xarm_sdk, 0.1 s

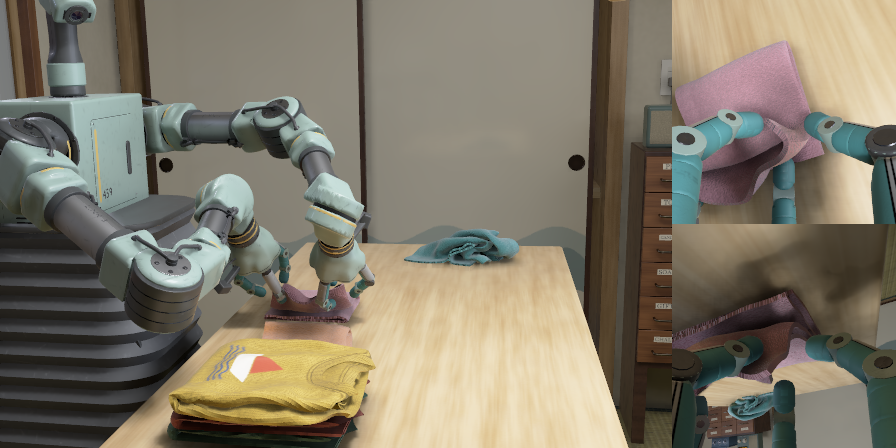R 378 43 879, 17 59 -79, -58 71 41, 37, tips 0 -26 146, 23 14 147, -23 13 147. L 499 41 877, -11 66 -74, 99 12 -4, 36, tips 0 26 147, 23 -13 147, -23 -13 147. Base. Camera 766 -1350 1290, -19 96 -20, 98 18 -3
right.set_servo_cartesian([377.6, 43.3, 878.6, 152.8, 27.4, -154.1])
right.set_gripper_position(221)
right.move_thumb(0.0, -26.3, 146.5)
right.move_index(23.4, 13.5, 146.7)
right.move_middle(-22.6, 13.3, 146.9)
left.set_servo_cartesian([499.1, 41.1, 876.6, -176.8, -42.1, 94.7])
left.set_gripper_position(217)
left.move_thumb(0.0, 25.9, 146.5)
left.move_index(22.5, -13.3, 146.7)
left.move_middle(-22.7, -13.3, 146.7)
base.move(0.0, 0.0, 0.0)

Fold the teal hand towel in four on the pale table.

right.set_servo_cartesian([376.7, 38.6, 878.3, 153.9, 27.1, -153.1])
right.set_gripper_position(220)
right.move_thumb(0.0, -25.8, 146.2)
right.move_index(23.3, 13.6, 146.6)
right.move_middle(-22.3, 13.3, 147.0)
left.set_servo_cartesian([498.8, 37.0, 877.1, -177.0, -41.1, 94.7])
left.set_gripper_position(220)
left.move_thumb(0.0, 25.7, 146.5)
left.move_index(22.7, -13.5, 146.4)
left.move_middle(-23.0, -13.5, 146.8)
